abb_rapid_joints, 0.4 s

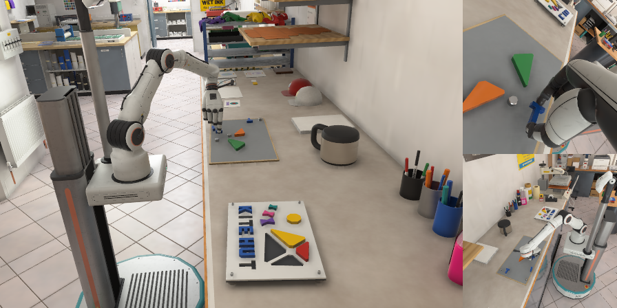R joints -56 41 74 -60 119 110, 445 411 59, 1 0 -100, 0 -100 0, 23, tips 21 35 177, 21 97 178, 9 62 93, -14 58 83, -30 58 75. Torso joints 530. Base. Camera 379 -1397 764, 6 90 -43, 100 -9 -4
MoveAbsJ [-56.3,41.1,74.0,-59.9,118.6,109.8], vmax, fine, tool0;
g_MoveTo 23.4;
Set_thumb [21.4,34.7,176.6];
Set_index [21.3,96.8,178.2];
Set_middle [9.5,62.0,92.7];
Set_ring [-13.8,58.2,82.6];
Set_little [-30.5,58.0,74.8];
Set_torso [530.1];
Set_base [0.0,0.0,0.0];

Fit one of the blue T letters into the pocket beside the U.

MoveAbsJ [-50.8,23.2,100.0,-58.5,100.6,109.4], vmax, fine, tool0;
g_MoveTo 8.8;
Set_thumb [22.4,45.7,174.6];
Set_index [22.6,86.1,176.1];
Set_middle [9.5,62.6,89.9];
Set_ring [-14.3,59.6,80.3];
Set_little [-30.3,58.9,72.8];
Set_base [-0.1,0.0,0.0];
